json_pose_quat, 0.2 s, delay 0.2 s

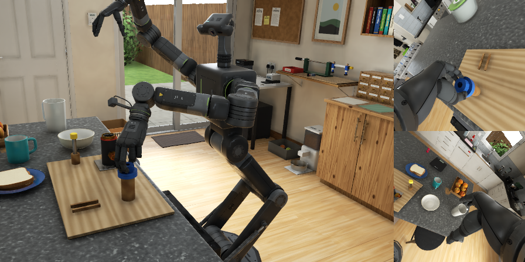R 465 -194 473, 0 0 -100, 100 0 0, 96, tips 15 -12 123, 21 106 124, 4 106 125, -13 107 122, -28 104 102. L 552 429 125, 0 0 -100, -63 -78 0, 32, tips 15 -23 124, 24 -70 126, 6 -69 125, -10 -40 63, -21 -39 56. Base. Camera 776 1404 565, -40 -86 -31, -91 41 3
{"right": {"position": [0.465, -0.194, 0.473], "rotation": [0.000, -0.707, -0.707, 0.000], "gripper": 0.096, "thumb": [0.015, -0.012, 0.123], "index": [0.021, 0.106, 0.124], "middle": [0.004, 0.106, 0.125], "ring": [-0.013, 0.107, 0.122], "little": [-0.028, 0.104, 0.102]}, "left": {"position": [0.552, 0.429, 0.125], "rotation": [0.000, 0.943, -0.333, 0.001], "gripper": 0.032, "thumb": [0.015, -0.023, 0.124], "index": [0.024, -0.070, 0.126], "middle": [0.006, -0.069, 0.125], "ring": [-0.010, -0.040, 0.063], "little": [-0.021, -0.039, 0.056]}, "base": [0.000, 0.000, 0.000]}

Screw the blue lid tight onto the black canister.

{"right": {"position": [0.466, -0.194, 0.473], "rotation": [0.001, -0.707, -0.707, 0.000]}, "left": {"position": [0.552, 0.429, 0.130], "gripper": 0.017, "thumb": [0.017, -0.042, 0.119], "index": [0.022, -0.059, 0.123], "middle": [0.006, -0.059, 0.122], "ring": [-0.010, -0.040, 0.059], "little": [-0.020, -0.039, 0.054]}}
